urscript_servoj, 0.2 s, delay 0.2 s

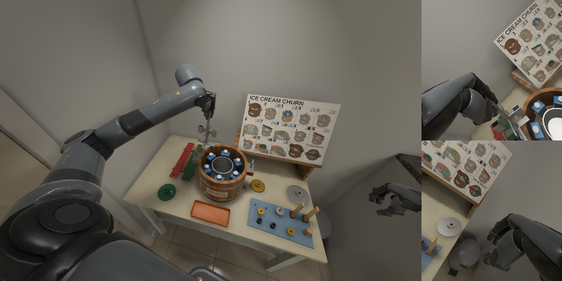R joints 0 94 -19 119 57 -42 45, 537 -409 264, 1 -1 -100, 100 -1 1, 26, tips 16 25 123, 25 68 125, 6 68 125, -13 40 66. L joints 43 64 -29 110 55 -79 41, 635 261 394, 1 0 -100, -100 6 -1, 0, tips 16 -37 123, 24 -57 126, 6 -50 122, -14 -43 56. Torso joints 725. Base. Camera 127 33 746, 68 29 -67, 39 -92 0
servoj([0.0077, 1.6351, -0.3252, 2.0722, 0.9991, -0.7315, 0.7838]) # right
rq_move(186) # right
set_thumb([0.016, 0.025, 0.123]) # right
set_index([0.025, 0.068, 0.125]) # right
set_middle([0.006, 0.068, 0.125]) # right
set_ring([-0.013, 0.040, 0.066]) # right
servoj([0.7558, 1.1160, -0.5079, 1.9195, 0.9613, -1.3792, 0.7095]) # left
rq_move(255) # left
set_thumb([0.016, -0.037, 0.123]) # left
set_index([0.024, -0.057, 0.126]) # left
set_middle([0.006, -0.050, 0.122]) # left
set_ring([-0.014, -0.043, 0.056]) # left
set_torso([0.725])
set_base([0.000, 0.000, 0.0000])

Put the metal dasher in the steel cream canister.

servoj([0.0095, 1.6316, -0.3275, 2.0720, 0.9952, -0.7328, 0.7849]) # right
rq_move(185) # right
set_thumb([0.017, 0.026, 0.123]) # right
set_index([0.025, 0.068, 0.124]) # right
servoj([0.7583, 1.0330, -0.6125, 2.1502, 0.8257, -1.5139, 0.9729]) # left
set_thumb([0.021, -0.058, 0.115]) # left
set_index([0.022, -0.037, 0.118]) # left
set_middle([0.006, -0.049, 0.122]) # left
set_ring([-0.013, -0.043, 0.056]) # left
set_base([0.000, 0.000, -0.0003])
